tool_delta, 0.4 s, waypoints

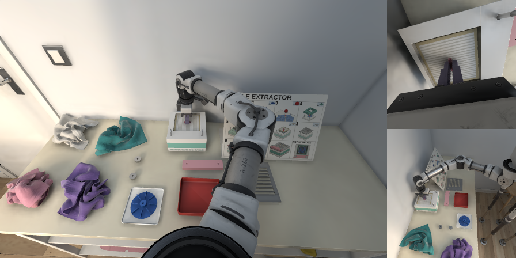R -31 580 621, 0 100 0, -1 0 -100, 7. Base. Head 2 46. Camera 677, 0 72 70, 100 0 0

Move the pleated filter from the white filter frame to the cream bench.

R495511440500500501493 E500500
